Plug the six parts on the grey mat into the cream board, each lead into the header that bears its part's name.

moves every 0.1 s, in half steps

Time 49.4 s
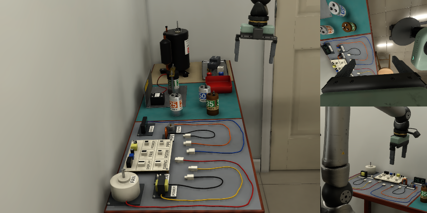C524 R574614589489599491598510486110e663533565

hold
R500494500
R500480500e500482500
R500464500e500464500
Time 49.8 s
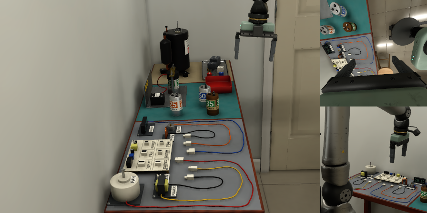C524 R574611589489599491598510486110e663532565

R500454500e500456500
R500454500e502458500
R500458500e500460500
R500470500e498460500
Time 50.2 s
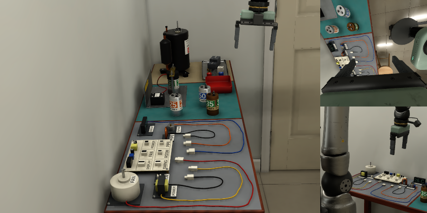C524 R574601589489599491598510486110e663523565

R500486500e498476500
R500498500
hold
hold
hold
